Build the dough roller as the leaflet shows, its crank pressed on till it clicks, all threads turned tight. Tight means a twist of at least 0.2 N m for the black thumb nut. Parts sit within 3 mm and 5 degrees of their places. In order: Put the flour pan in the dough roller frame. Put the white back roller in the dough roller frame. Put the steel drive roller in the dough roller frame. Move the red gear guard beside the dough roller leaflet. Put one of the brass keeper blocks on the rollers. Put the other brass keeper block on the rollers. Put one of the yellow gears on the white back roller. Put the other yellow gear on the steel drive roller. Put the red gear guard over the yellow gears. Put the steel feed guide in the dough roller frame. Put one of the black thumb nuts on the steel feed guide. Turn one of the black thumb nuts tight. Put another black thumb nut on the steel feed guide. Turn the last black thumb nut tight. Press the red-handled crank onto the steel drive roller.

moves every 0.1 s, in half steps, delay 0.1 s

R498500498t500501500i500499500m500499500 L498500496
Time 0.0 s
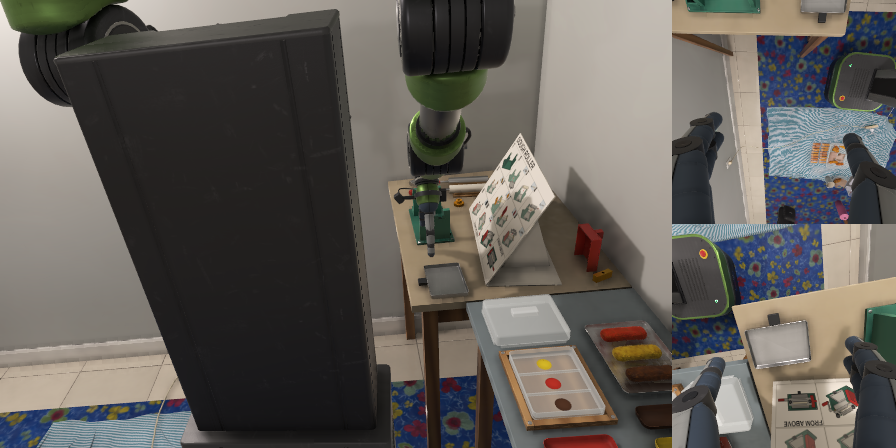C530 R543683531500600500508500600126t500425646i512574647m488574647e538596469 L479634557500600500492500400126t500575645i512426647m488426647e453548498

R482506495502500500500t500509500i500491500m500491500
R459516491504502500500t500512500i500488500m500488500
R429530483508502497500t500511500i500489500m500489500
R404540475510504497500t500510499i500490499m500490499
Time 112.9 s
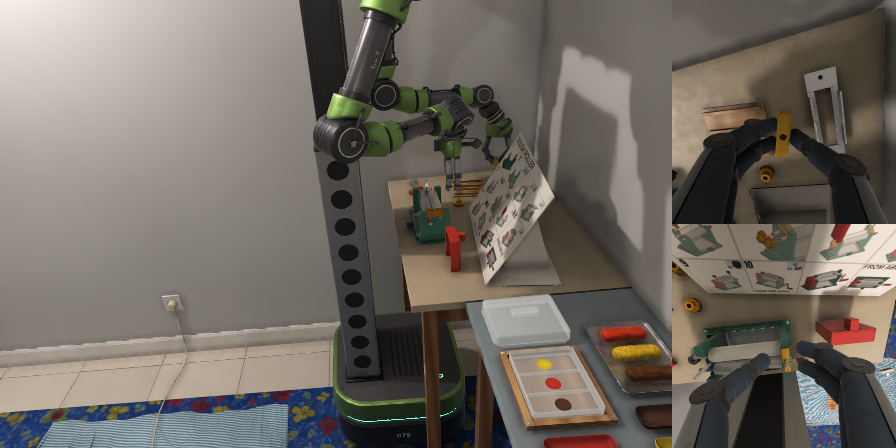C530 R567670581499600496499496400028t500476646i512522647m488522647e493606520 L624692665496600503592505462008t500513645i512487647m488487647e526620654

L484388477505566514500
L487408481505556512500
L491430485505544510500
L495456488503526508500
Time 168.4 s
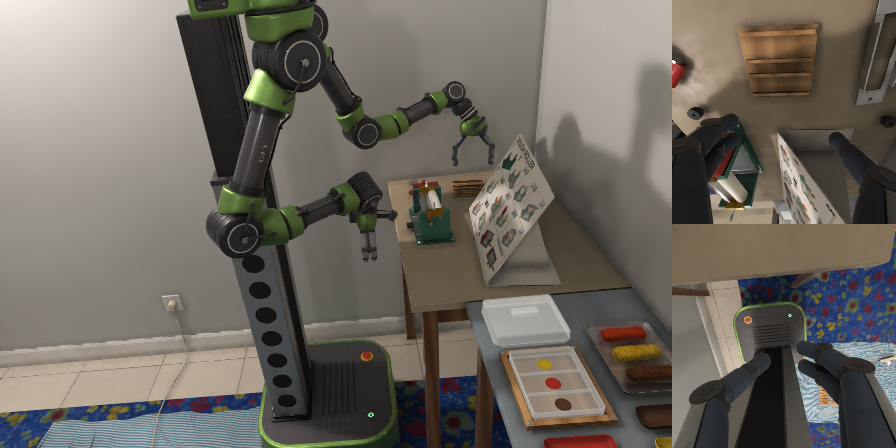C530 R503701546499600496499496400028t500476646i512522647m488522647e431637484 L599686649494596474597499476098t500558645i512443647m488443647e506643635

R498528500e500526500 L498528500e500526500
R498548500e500542500 L498548498e500542500
R500562500e500552500 L498560498e500552500
R500568498e500556502 L498566498e500556500
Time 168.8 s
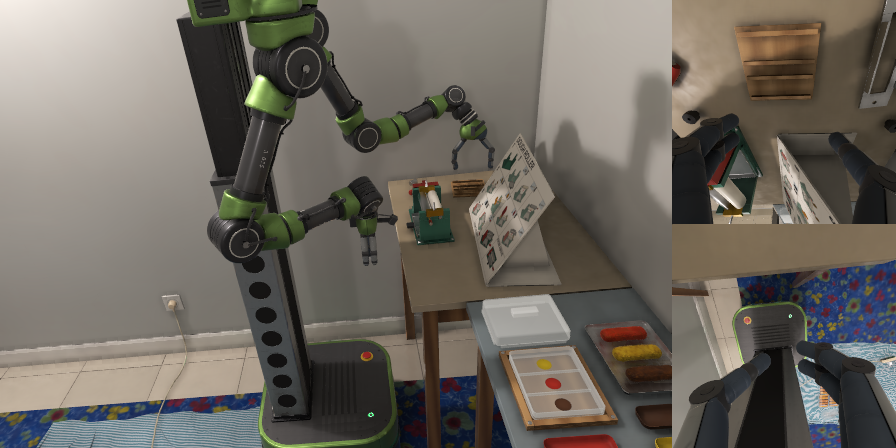C530 R503705546499600496499496400028t500476646i512522647m488522647e431640484 L599691649494596474597499476098t500558645i512443647m488443647e506646635

R500564498e500556500 L498562500e500556500
R498550498e498556500 L498550500e502556500
R498530500e498542498 Le502542502
hold
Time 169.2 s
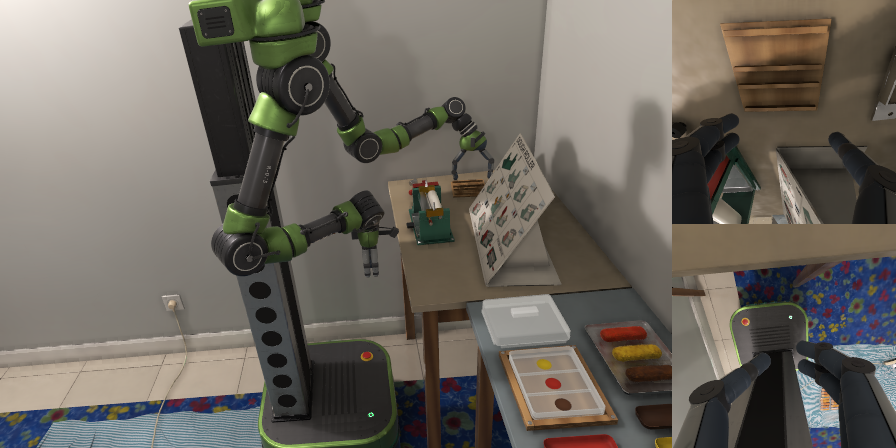C530 R503715546499600496499496400028t500476646i512522647m488522647e431649484 L599700649494596474597499476098t500558645i512443647m488443647e506655635

hold
hold
hold
L522504504504496498500t500491501i500507500m500508500
L549506508510490495500t500487501i500511500m500511500
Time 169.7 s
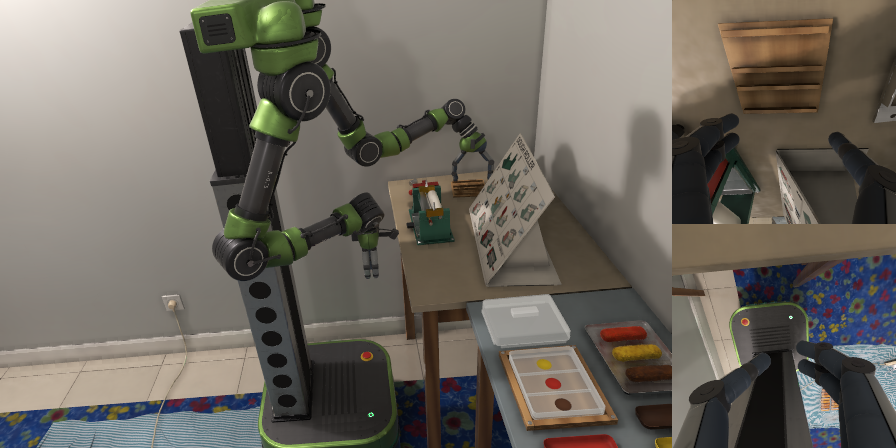C530 R503715546499600496499496400028t500476646i512522647m488522647e431652484 L599701649494596474597499476098t500558645i512443647m488443647e506658635

L583510514516484493500t500488500i500511500m500511500
L606512518519480491500t500490500i500511500m500511500
L620512521523478488500t500497500i500503500m500503500
L626510523525476488500t500483498i500514499m500514499
